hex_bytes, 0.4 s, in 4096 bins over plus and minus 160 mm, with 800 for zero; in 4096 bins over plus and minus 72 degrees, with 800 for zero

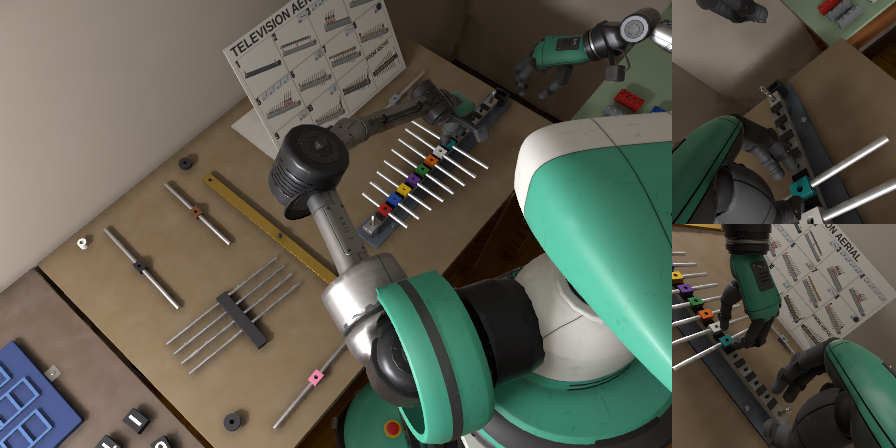R 398 848 778, -8 100 2, -94 -8 33, 24, tips 15 28 124, 24 67 125, 6 66 125, -10 40 66, -21 39 60. L 247 949 745, 0 100 4, -63 3 -77, 22, tips 15 -28 124, 24 -65 125, 6 -65 125, -10 -43 56, -22 -42 51. Base. Camera 1835, 0 87 48, 100 0 0

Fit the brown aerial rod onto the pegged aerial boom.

800800800800800800C1A800800800800800800800800800800800800800800800619A8C725800800800C1F8008008008007F48008007EC8028028248647FC81C83C800800800
